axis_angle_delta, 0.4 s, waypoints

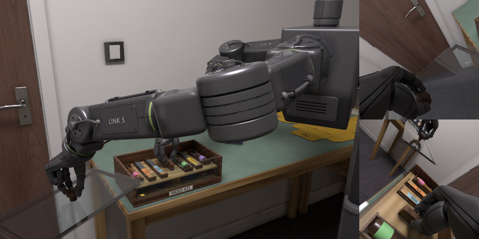R 442 154 75, 3 2 -100, 51 86 4, 6, tips 12 28 104, 18 46 106, 3 47 106, -10 47 102, -23 47 91. L 465 501 141, 0 0 -100, -100 0 0, 20, tips 13 -22 104, 21 -54 105, 5 -55 105, -8 -36 47, -18 -35 43. Base. Camera -54 900 500, 49 -82 -31, -86 -52 0

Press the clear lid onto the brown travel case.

right position: 0.1 0.0 -0.1; gripper: 1.0; thumb: 0.0 -0.2 0.0; index: 0.0 0.3 0.0; middle: 0.0 0.2 0.0; ring: 0.0 0.2 0.0; little: 0.0 0.2 0.0
left position: 0.0 0.0 0.1; gripper: 0.4; thumb: 0.3 -3.2 -1.4; index: -0.3 1.6 -0.6; middle: -0.1 1.5 -0.7; ring: 0.0 0.0 0.0; little: 0.0 0.0 0.0
base: 0.0 0.0 0.0
